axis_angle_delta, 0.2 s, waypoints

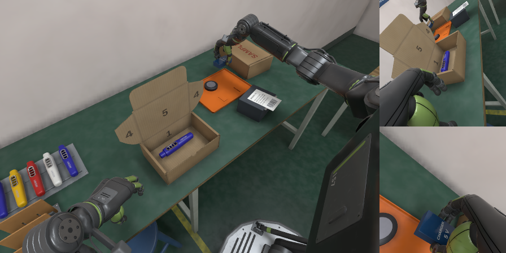R 588 -577 850, -2 -1 -100, 94 -35 -2, 39, tips 15 20 124, 23 74 125, 6 75 124, -10 41 57, -21 41 52. L 484 178 898, 6 -13 -99, -17 98 -14, 55, tips 15 -12 124, 24 -82 126, 6 -82 125, -10 -41 66, -22 -39 60. Base. Camera 235 261 1445, 35 -53 -77, -85 -52 -3

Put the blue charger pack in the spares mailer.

right position: -2.8 3.9 1.9; rotation: 0.01 0.01 1.00 5.0; gripper: 2.5; thumb: 0.1 1.8 -0.4; index: -0.1 -0.9 -0.1; middle: 0.0 -0.8 -0.2; ring: -0.1 0.1 -0.1; little: 0.0 0.1 -0.2
left position: -0.1 0.0 0.0; gripper: 5.5; thumb: 0.0 0.0 -0.1; index: 0.0 0.0 0.0; middle: 0.0 0.0 0.0; little: 0.0 0.0 0.0
base: 0.0 0.0 0.0
